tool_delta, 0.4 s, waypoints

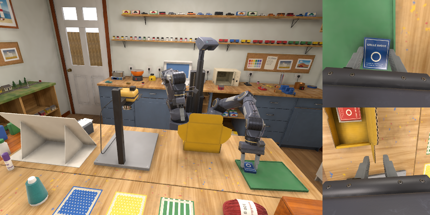R 132 409 829, 16 96 -22, -10 -21 -97, 30. L 476 601 668, -5 95 -31, -98 1 18, 55. Base. Camera 627, 1 39 92, 100 -3 0

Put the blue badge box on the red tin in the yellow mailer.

R500500500 L504500459500500500490 B500500500
